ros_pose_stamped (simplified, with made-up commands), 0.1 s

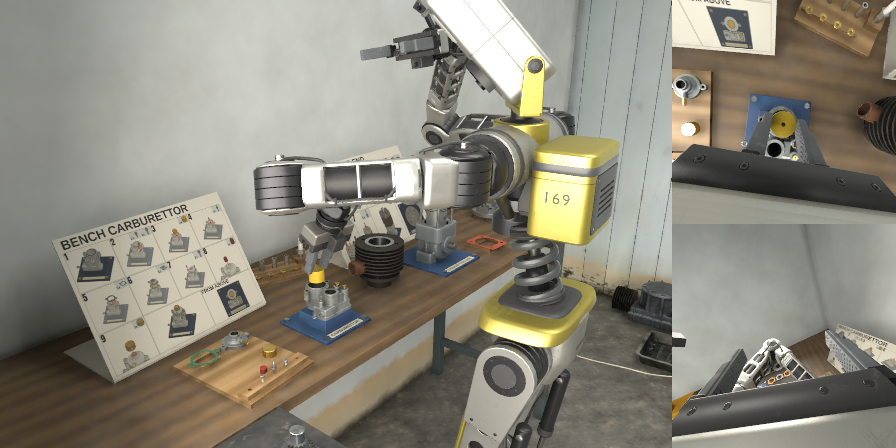R 294 82 1421, 27 96 -7, 95 -27 -15, 110. L 428 154 957, 40 -7 -91, -18 -98 0, 33. Base. Camera -371 1106 1482, 58 -75 -33, -79 -61 -2
right_pose: {position: {x: 0.2937, y: 0.0823, z: 1.4213}, orientation: {x: -0.615, y: -0.398, z: -0.509, w: 0.453}}
right_gripper: {position: 0.1100}
left_pose: {position: {x: 0.4276, y: 0.1545, z: 0.9572}, orientation: {x: 0.975, y: -0.086, z: 0.206, w: 0.019}}
left_gripper: {position: 0.0328}
base: {forward: 0.0000, left: 0.0000, turn_left: 0.000}

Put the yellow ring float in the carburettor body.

right_pose: {position: {x: 0.2938, y: 0.0823, z: 1.4213}, orientation: {x: -0.615, y: -0.398, z: -0.509, w: 0.453}}
left_pose: {position: {x: 0.4271, y: 0.1553, z: 0.9452}, orientation: {x: 0.975, y: -0.086, z: 0.205, w: 0.019}}
left_gripper: {position: 0.0306}
base: {forward: 0.0001, left: -0.0001, turn_left: 0.000}
